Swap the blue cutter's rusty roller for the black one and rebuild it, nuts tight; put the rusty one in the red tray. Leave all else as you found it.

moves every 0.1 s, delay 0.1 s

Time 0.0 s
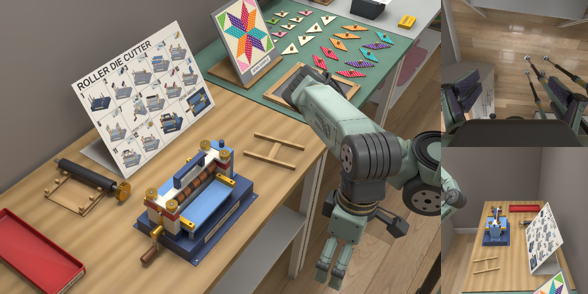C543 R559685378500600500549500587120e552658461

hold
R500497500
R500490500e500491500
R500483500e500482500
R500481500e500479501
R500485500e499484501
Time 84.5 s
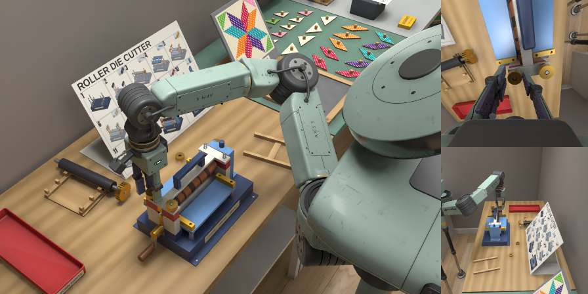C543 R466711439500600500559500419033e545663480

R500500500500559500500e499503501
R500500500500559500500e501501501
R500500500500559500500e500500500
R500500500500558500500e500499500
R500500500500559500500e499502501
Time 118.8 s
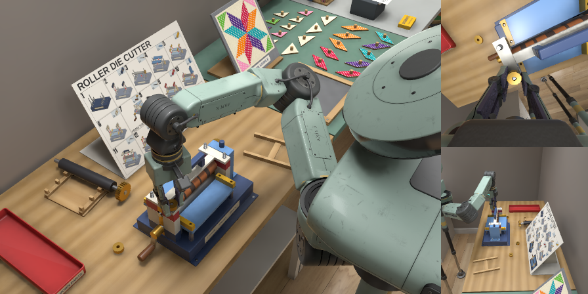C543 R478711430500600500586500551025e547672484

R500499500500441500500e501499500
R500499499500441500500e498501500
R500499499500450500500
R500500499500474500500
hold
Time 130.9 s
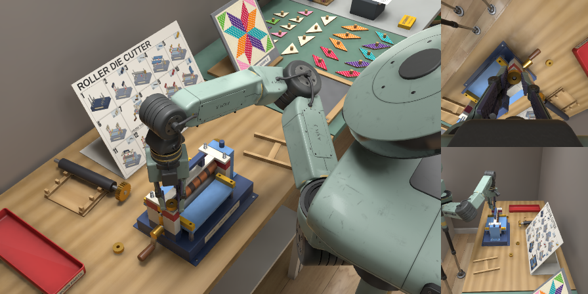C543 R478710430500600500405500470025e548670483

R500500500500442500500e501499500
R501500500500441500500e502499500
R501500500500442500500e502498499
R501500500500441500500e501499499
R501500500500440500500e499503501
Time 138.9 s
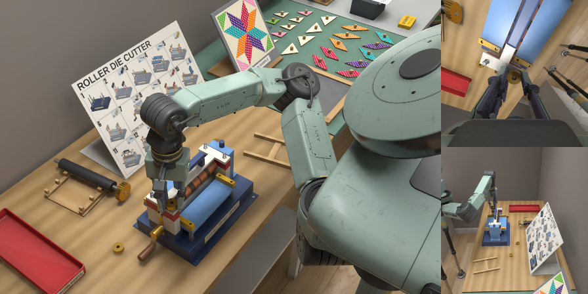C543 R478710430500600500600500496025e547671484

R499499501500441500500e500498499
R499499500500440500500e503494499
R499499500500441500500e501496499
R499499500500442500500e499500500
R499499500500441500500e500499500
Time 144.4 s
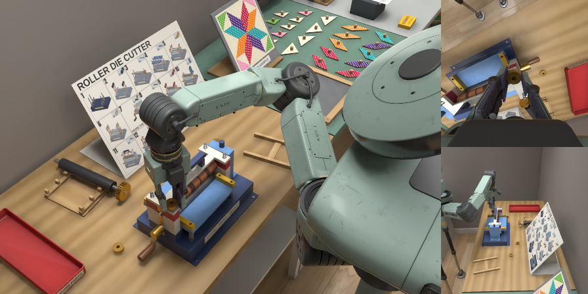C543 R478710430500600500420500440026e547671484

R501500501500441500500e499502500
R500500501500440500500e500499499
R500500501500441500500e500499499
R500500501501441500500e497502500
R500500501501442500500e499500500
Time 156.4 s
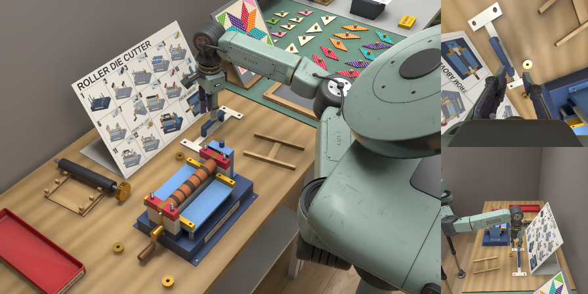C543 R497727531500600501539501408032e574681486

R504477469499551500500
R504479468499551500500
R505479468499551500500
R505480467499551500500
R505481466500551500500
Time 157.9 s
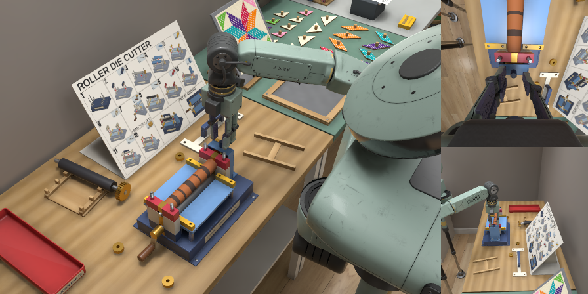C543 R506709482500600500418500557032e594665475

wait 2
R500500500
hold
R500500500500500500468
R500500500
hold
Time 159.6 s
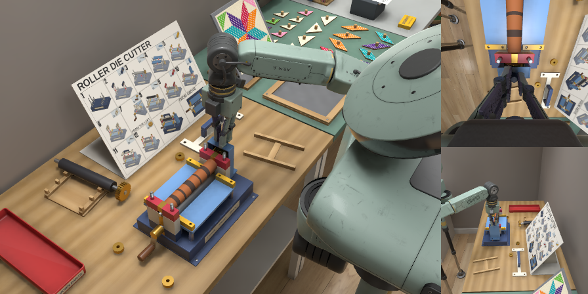C543 R506707482500600500418500558011e594665474

R515491520
R519505525
R520525527
R518538524
R512539516e512524502
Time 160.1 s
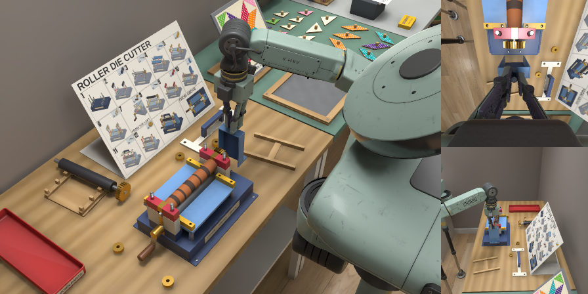C543 R514707493500600500418500558011e599668473

R506531507
R502521502
R500512500
R500505500
hold
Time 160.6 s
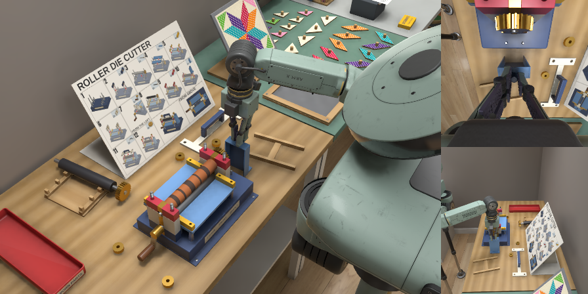C543 R517722498500600500418500558011e603676474

hold
R500500500500500500540
R500499500500500500540
R500499500500500500540
R500497500500500500540
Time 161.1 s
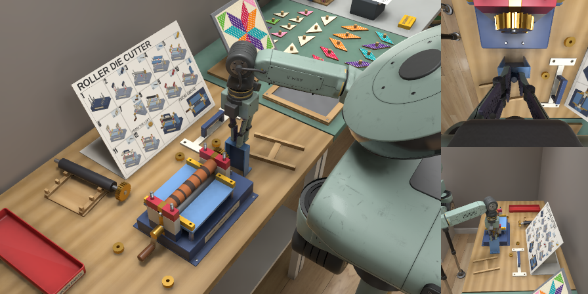C543 R517722498500600500418500558017e603676474

R500489500500500500540
R500481500500497500540
R499479498500479500540
R497481496500459500540e495490499
R494484493500450499539e494492501
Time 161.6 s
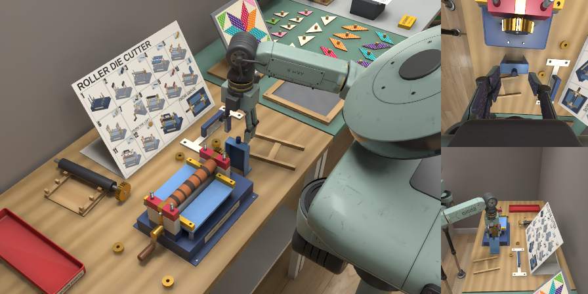C543 R517717498500600500415500552055e602674474

R492485489500446500500e492493502
R491489488500447500500e493495502
R490490487500447500500e492498504
R489491486500446500500e491495503
R489493486500446500500e490499505
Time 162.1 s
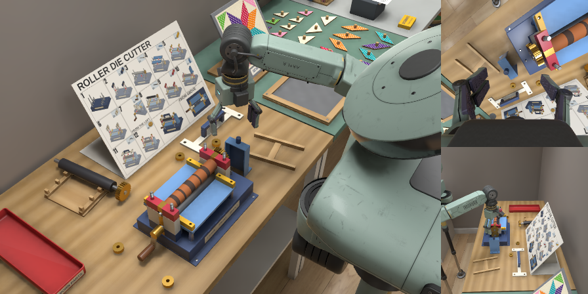C543 R513708492500600500413500451098e598671475

R489493486500447500500e491496503
R489495485499447499500e490498504
R489496484500447499500e491495502
R489497485500447500500e490501505
R488498484499445500500e490500505
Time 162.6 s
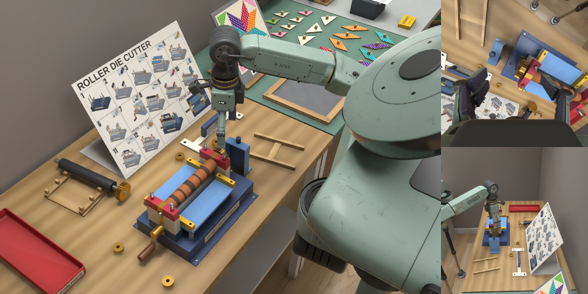C543 R507705484501600500496501400098e593669476

R488502485499446500500e490502505
R491508488500453500500e493503504
R494515491500462500500e499503502
R497526495500478500500e502507502
R499534499500492500500
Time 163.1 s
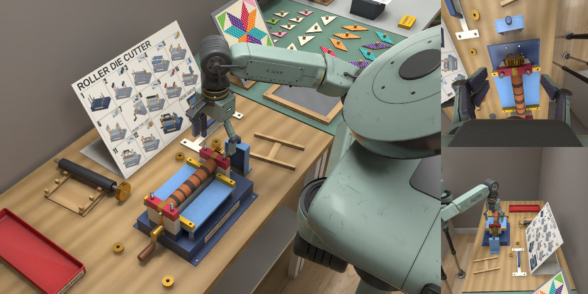C543 R502708476500600501577500437098e589670478

R500529500
R500518500
R500508500
hold
hold
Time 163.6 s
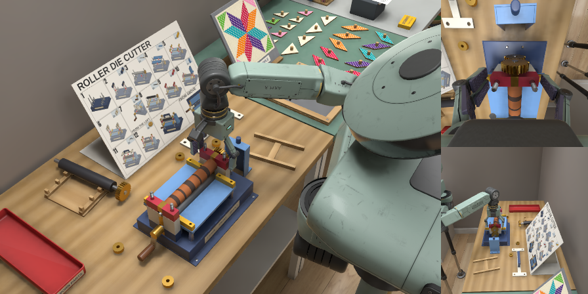C543 R501720476500600501582500442098e590675480

R500500500
R500500500500500500476
hold
hold
hold
hold
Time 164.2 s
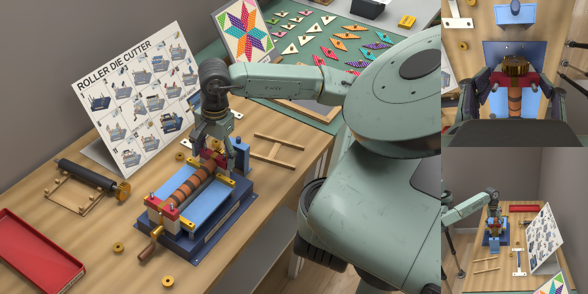C543 R501720476500600501582500442084e590675480

hold
hold
hold
R500498500
R500490500
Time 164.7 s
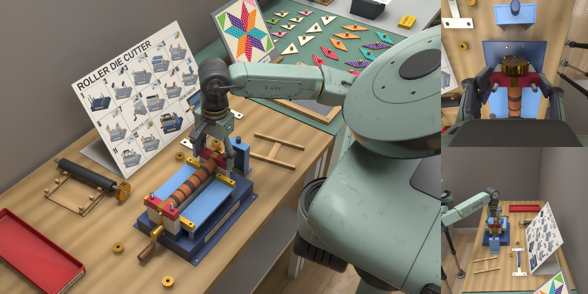C543 R501720476500600501582500442083e590675480

R500479500
R499468500
R497462496
R487467483
R476475468
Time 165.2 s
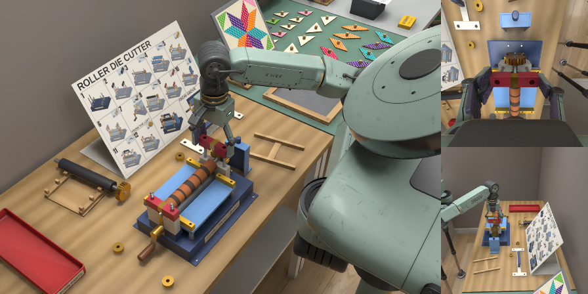C543 R501707476500600501582500442083e588669478

R468486457
R464494452
R462500450e453491505
R462505450e449498506
R463509451e447502504
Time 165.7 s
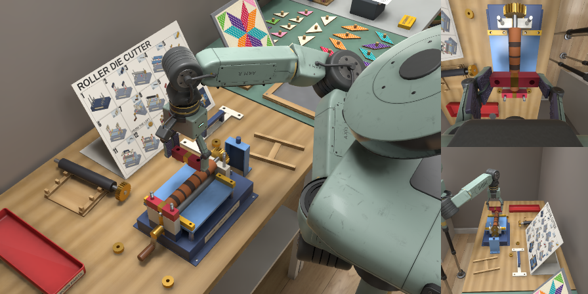C543 R484700452501600501582500442083e567659479

R463513450e443507502
R463518451e443506497
R464522454e442514496
R466527456e444517494
R468534458e451512489
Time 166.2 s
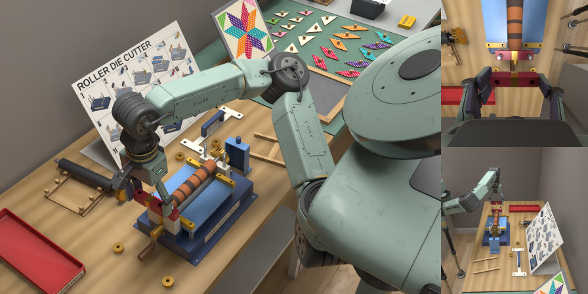C543 R465708425501600501582500442083e536662477

R472541463e458513488
R476548469
R483554479
R490555488
R496549495
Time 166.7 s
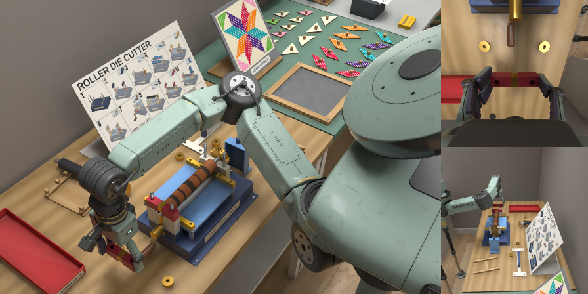C543 R451732406501600501582500442083e513670471

R500539499
R501527501
R500516501
R500508500
hold
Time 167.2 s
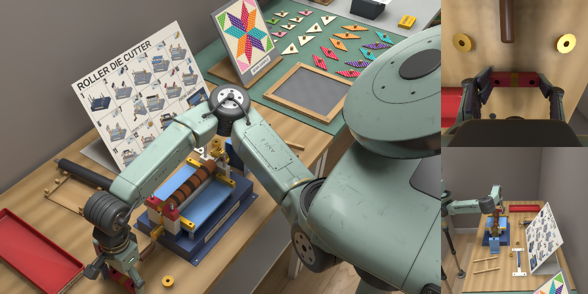C543 R450751404500600501582500442083e509679471

hold
R500501501500500500515
hold
hold
hold
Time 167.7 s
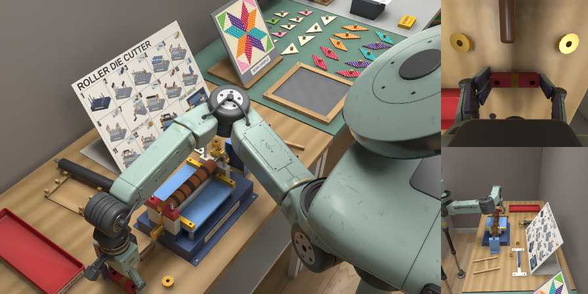C543 R450751404500600500582500442092e509679472

hold
hold
R500494500
R500484500
R503472504
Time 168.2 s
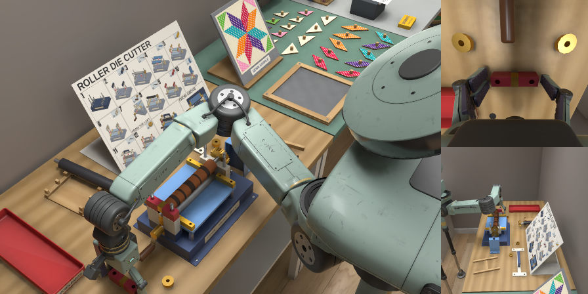C543 R450749404500600501582500442098e509679471

R509461511
R515454521
R521453529
R525456533
R527458536
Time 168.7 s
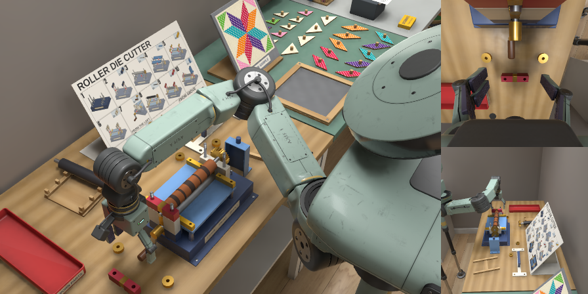C543 R458727415500600500582500442098e522669475

R529462538
R528471537
R523487531
R514509519
R505521508
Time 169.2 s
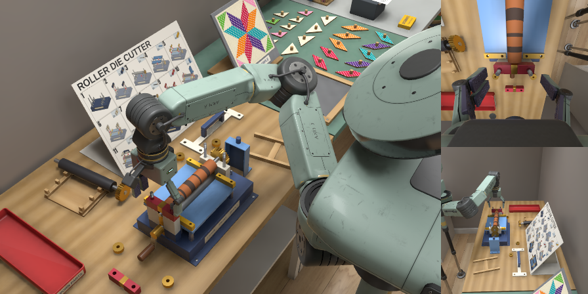C543 R471713433500600500582501442098e545666482

R501521503
R500514501500500500500
R500506500
hold
hold
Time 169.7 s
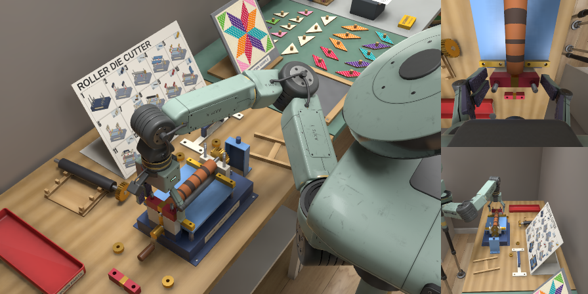C543 R472720434500600500582500442099e547671483

R500500500500500500476
hold
hold
hold
hold
hold
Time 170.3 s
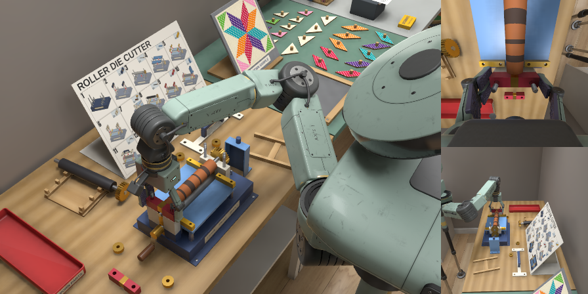C543 R472720434500600500582500442084e547671483

hold
hold
R500498500
R500490500
R500479500
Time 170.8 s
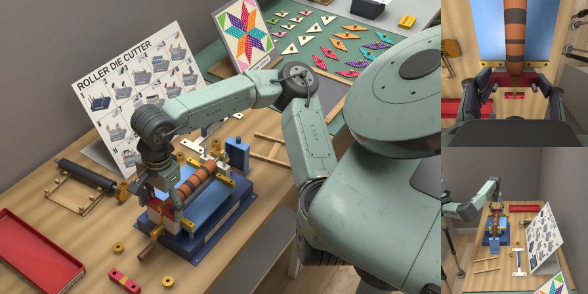C543 R472720434500600500582500442083e547670483

R500468500500499500500
R497462500500496500500
R483468502500486500500
R467480505500475500500
R453500508500467500500
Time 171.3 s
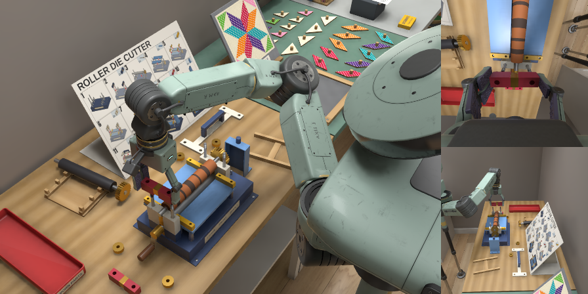C543 R469704435500600500587500450083e544665481

R447517509501464501500
R449530508501462501500e461516493
R453540507501461501500e468515493
R461546507501462501500e474524496
R467552506500461501500e477532498
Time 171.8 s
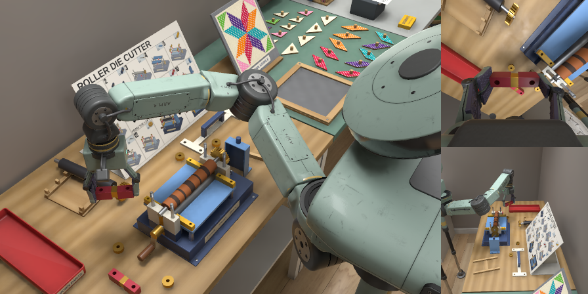C543 R443714438501600500599499516083e521673477

R474558504500460501500
R482559503500462501500
R491552502500470501500
R497539501500479501500
R499522500500488501500
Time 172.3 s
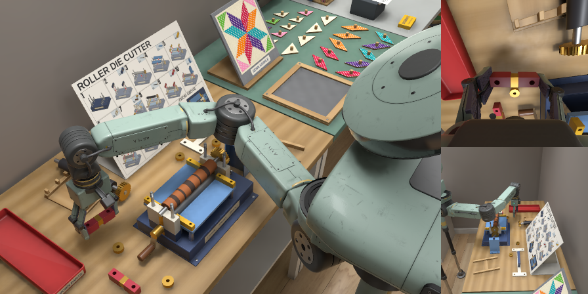C543 R430743440501600500566500575083e512690476

R500508500
hold
hold
R500505500
R500510499
